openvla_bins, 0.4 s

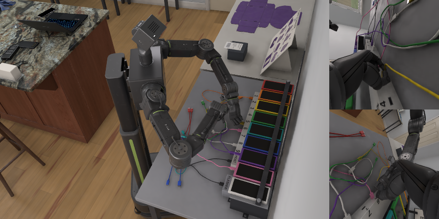R 301 43 1639, 44 61 65, -4 -71 70, 16, tips 14 19 91, 14 59 91, 5 37 62, -8 34 55, -18 33 50. L 411 77 1753, 59 70 40, 40 -69 61, 0, tips 15 -30 89, 17 -41 90, 5 -37 58, -8 -33 53, -17 -33 48. Base. Camera 1370, -11 -69 -71

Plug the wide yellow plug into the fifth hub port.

128 128 128 128 128 128 51 128 128 128 128 128 128 128 128 128 128 128 128 128 128 128 132 131 130 128 128 128 0 128 128 128 128 128 128 128 128 125 128 128 126 127 128 126 128 128 128
